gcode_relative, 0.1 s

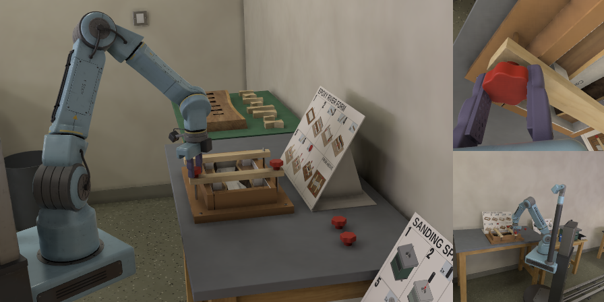R 469 -28 111, 0 0 -100, 94 33 0, 32. Base. Camera -559 -1313 693, 63 71 -31, 74 -67 -5

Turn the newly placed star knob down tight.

G91 G1 X-0.3 Y-3.2 Z0.0 A0.0 B0.0 C-10.5 S22.8
